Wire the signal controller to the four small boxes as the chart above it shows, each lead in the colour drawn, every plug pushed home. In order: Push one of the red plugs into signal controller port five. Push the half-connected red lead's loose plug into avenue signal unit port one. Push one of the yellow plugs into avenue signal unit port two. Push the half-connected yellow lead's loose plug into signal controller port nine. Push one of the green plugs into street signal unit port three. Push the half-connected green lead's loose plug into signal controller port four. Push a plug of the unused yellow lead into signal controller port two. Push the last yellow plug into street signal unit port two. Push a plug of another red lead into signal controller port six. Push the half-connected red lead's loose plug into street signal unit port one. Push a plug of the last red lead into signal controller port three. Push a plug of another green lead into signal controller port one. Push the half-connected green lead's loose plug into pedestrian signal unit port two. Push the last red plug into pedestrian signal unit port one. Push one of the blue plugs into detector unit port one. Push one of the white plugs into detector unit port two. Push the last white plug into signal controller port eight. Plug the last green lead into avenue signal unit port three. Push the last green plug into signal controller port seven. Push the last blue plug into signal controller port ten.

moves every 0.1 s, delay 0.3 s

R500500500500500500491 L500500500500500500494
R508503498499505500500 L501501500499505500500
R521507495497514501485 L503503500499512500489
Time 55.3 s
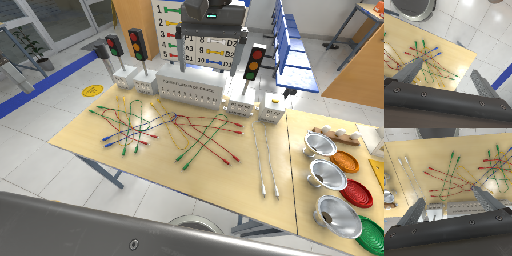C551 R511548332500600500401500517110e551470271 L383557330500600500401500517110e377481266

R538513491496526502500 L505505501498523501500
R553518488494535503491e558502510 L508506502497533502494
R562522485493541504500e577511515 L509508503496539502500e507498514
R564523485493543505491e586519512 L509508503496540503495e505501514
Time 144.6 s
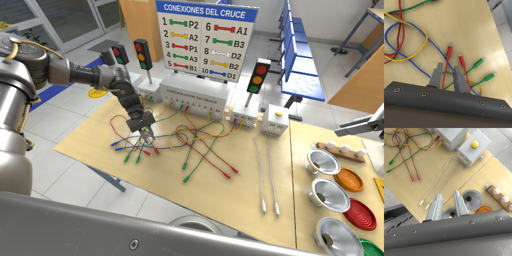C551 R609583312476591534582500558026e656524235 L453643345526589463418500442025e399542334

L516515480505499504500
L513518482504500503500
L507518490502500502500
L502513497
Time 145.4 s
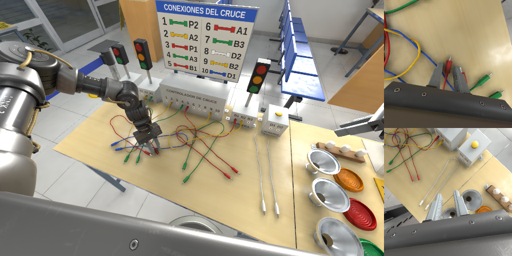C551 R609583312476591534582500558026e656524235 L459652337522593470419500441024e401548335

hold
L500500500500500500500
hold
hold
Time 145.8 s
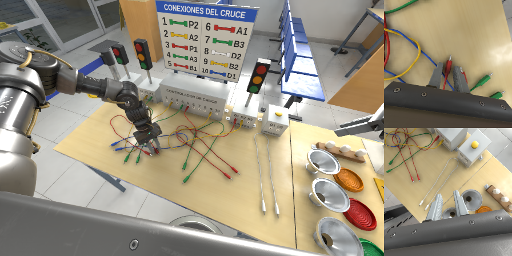C551 R609583312476591534582500558026e656524235 L459652337522593471419501441021e401547335

hold
hold
hold
L499487500
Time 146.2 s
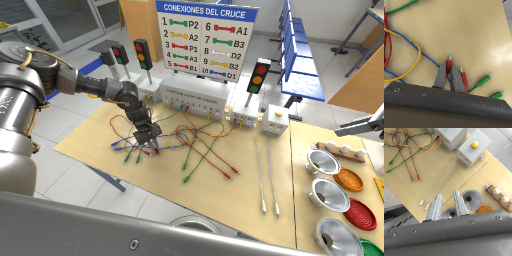C551 R609583312476591534582500558026e656524235 L459652337522593470419500441012e401548335

L500473500500499500500
L504459504500495500500
L509457508499488500500e491473493
L518469518499475499500e494486495
L525487526499463499500
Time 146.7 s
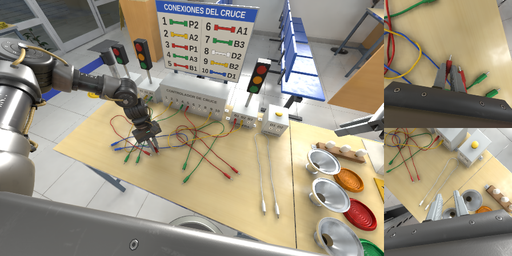C551 R609583312476591534582500558026e656524235 L459646337522593470420500441012e399542333

L529498531499457499500
L528500532499456498500
L528499532500456498500
L528499533501455498500
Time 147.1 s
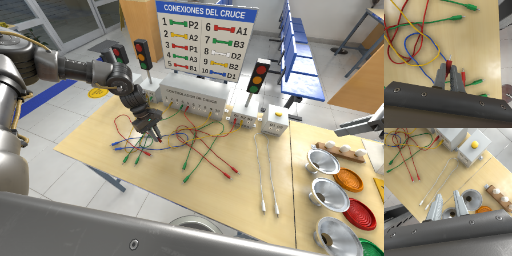C551 R609583312476591535582500558026e656524235 L467635345532592480448499414012e397540333

L528499532501456498500
L527499533501456498500e523506510
L526499533502456499500
L526499533502456499500
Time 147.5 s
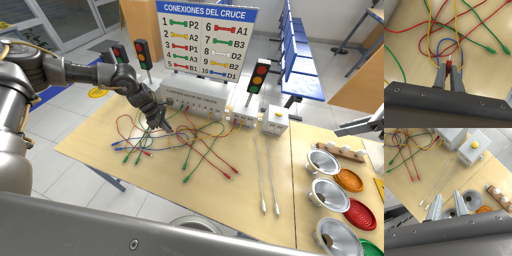C551 R609583312476591534582500558026e656524235 L479635358540592502508499400012e400546334

L525499532502455499500
L524500532502456499500
L523507533502462500500
L521515533502471500500
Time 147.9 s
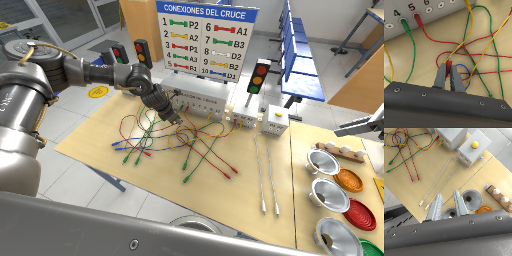C551 R609583312476591534582500558026e656524235 L489635371533591526563499423012e413547339

L515519527501483500500
L509517520501493500500
L503510510
L500504503501500500500
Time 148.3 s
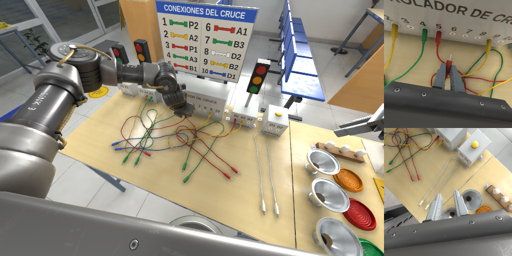C551 R609583312476591534582500558026e655524235 L498638384518590540592499461012e432553342

hold
hold
hold
L503500505
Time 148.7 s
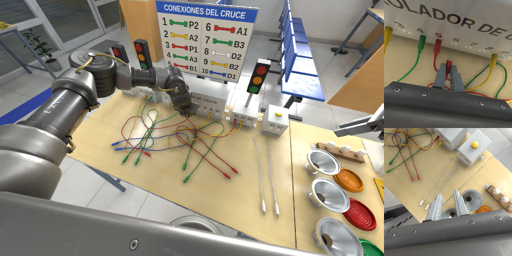C551 R609583312476591534582500558026e656524235 L500642387516590541593499464012e435555342

L505500510500499500500
L506499512
L505499511
L505500509
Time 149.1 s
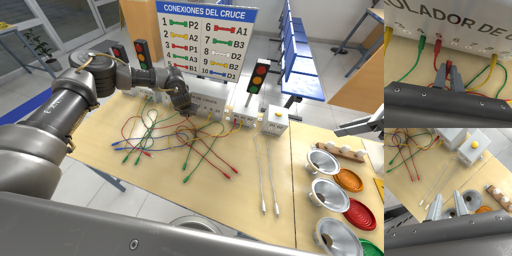C551 R609583312476591534582500558026e656524235 L500642389516590541593500464012e436555342

L503500508
L503500509
L504500510
L505500512
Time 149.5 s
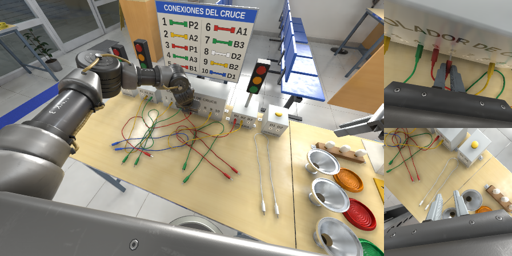C551 R609583312476591534582500558026e656524235 L502642393516590541594500465012e439555342

L505500513
L504500511
L503500509
hold
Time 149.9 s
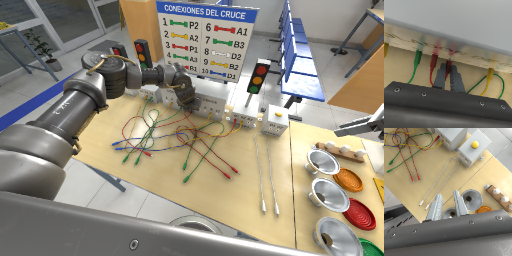C551 R609583313476591535582500558026e656524236 L504642396516590540593500464012e443556342

hold
L501500502
L499500499e495496501
Re500501500 L499500498
hold
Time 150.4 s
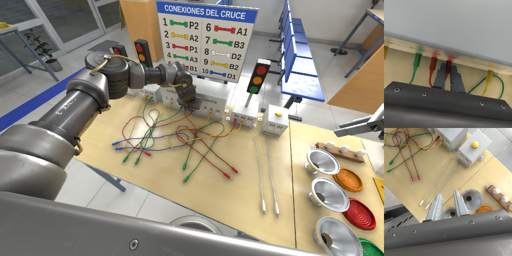C551 R609583313476591535582500558026e656524236 L504642397515590540593500464012e443556342

hold
hold
hold
L499499498499500500513
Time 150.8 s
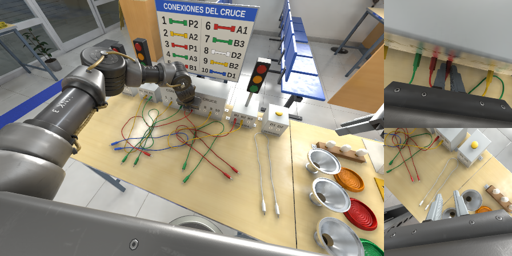C551 R609583312476591534582500558026e656524235 L504642396516590541594500465012e442554342

L500499498
hold
hold
hold
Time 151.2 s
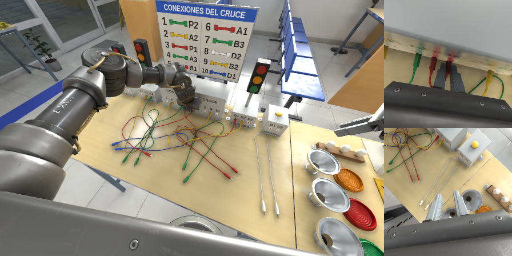C551 R609583312476591534582500558026e656524235 L503642396516590541594499465020e442554342

hold
L498489496
L495477489
L488469475501503500500
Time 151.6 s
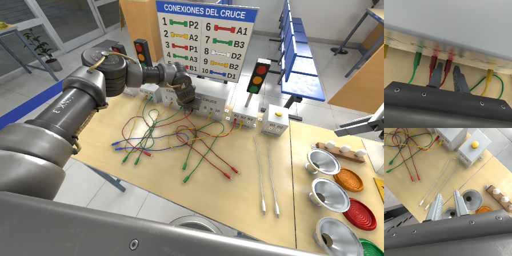C551 R609583312476591534582500558026e656524235 L504641396516590541594499465025e442554342

L479471462501507500500
L466482457501519500500
L457495458501531499500
L450504459501539498500
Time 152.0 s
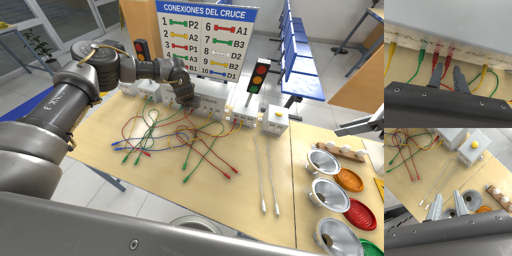C551 R609583312476591534582500558026e655524235 L500633389517589541593500462025e432546342

L450505460501542498500
L450506459501542497500
L450506458501543497500
L449506458501543497500
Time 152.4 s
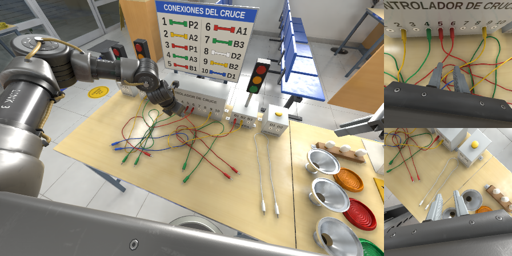C551 R609583312476591534582500558026e656524235 L483630373534588532569500427025e400545334

L449506458500542496500
L448506458499542496500
L448508459499541497500
L454512464499536497500
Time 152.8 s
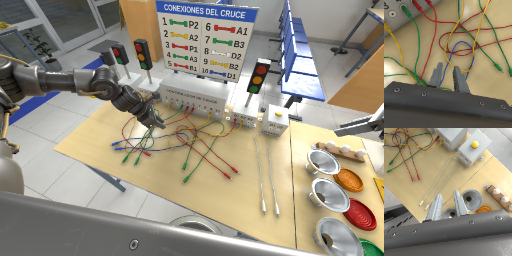C551 R609583312476591534582500558026e656524235 L463632356549586509517501402025e377548320

L463519470499529498500e494498495
L477522482499518499500e502502502
L490520493499508500500
L498513498
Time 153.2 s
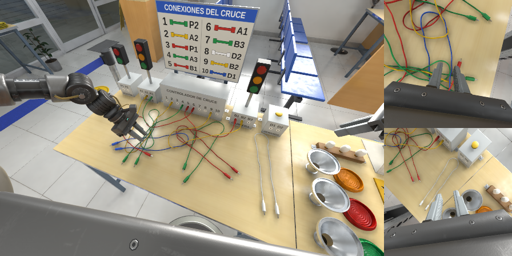C551 R609583312476591535582500558026e656524235 L444636341551584482466500406025e369547313

L499505500500501500500
hold
hold
L500500500
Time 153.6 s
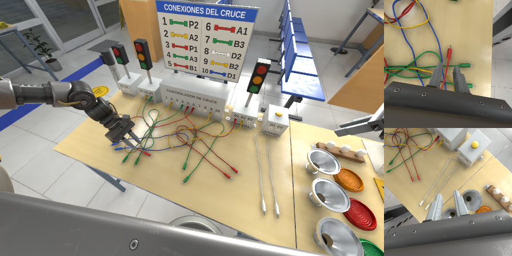C551 R609583312476591534582500558026e656524235 L440643338549584475455500411025e370549314

L504502498501499502500
L512506494502498505500
L520510490503498507500
L524515489504497508500
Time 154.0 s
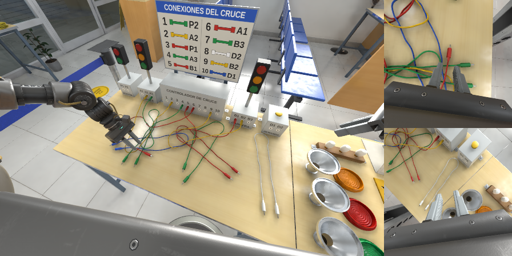C551 R609583312476591534582500558026e656524235 L439643338549584475455500411025e371549315

L521518490504498507500
L511518494502499505500
L503513498
L500507500
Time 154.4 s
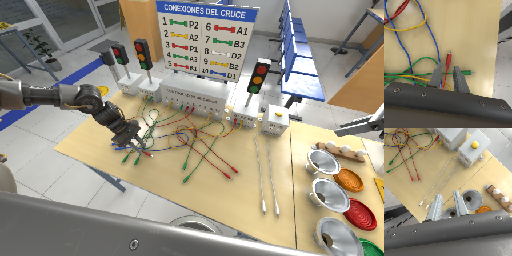C551 R609583312476591534582500558026e656524235 L447648334541589481458500409025e376551319

hold
hold
L500500500500499500475
hold
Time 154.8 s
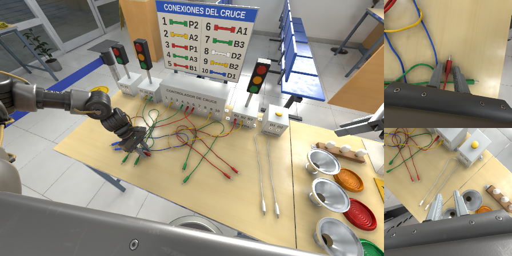C551 R609583312476591534582500558026e656524235 L449652333538591482458500409025e378553321

hold
hold
hold
hold
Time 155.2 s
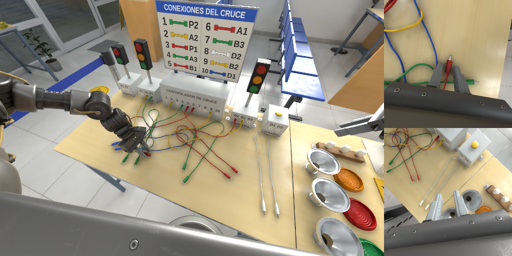C551 R609583312476591534582500558026e656524235 L449652333539591483459500409015e377553321

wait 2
L499487499
L499473501
L498459508500496499500
L495456518500490499500
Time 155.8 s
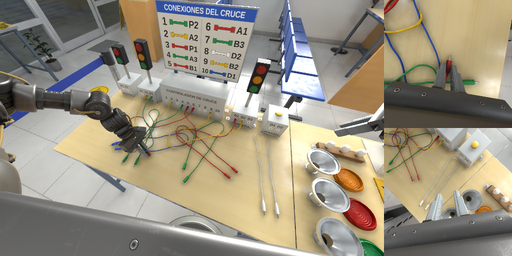C551 R609583312476591534582500558026e656524235 L449652333539591482459500409012e377553320

L487469538499478498500e487485487
L480488557499468498500e491497491
L476498569500461497500e493505493
L475500572501459497500e495508496
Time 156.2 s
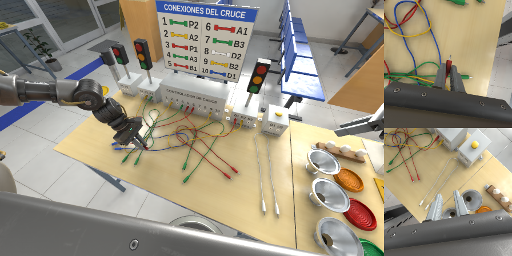C551 R609583312476591535582500558026e656524235 L447636338541590486468500405012e372545316

L474500571501459497500e499509500
L473499571502460497500e505507505
L473499571503459498500e509507509
L472500571503459498500
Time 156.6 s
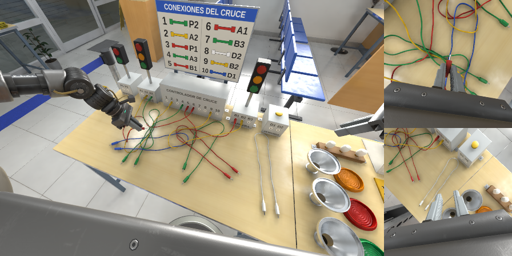C551 R609582312476591534582500558026e656524235 L438634365546588509520499402012e371547314

L471501571503459498500
L472501568503461499500
L480507562503468500500
L489515553503477500500
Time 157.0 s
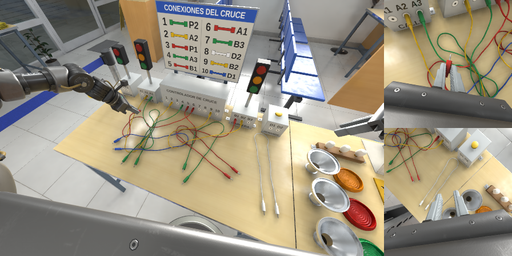C551 R609583312476591535582500558026e656524235 L428635394537586535570499428012e376551319

L498519538502487500500
L502517523
L503511510
hold
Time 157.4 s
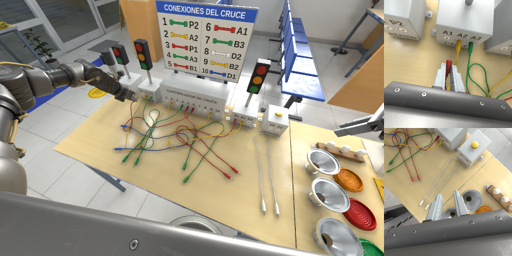C551 R609583312476591535582500558026e656524235 L421638417522584549592499461012e389557329

hold
hold
hold
hold
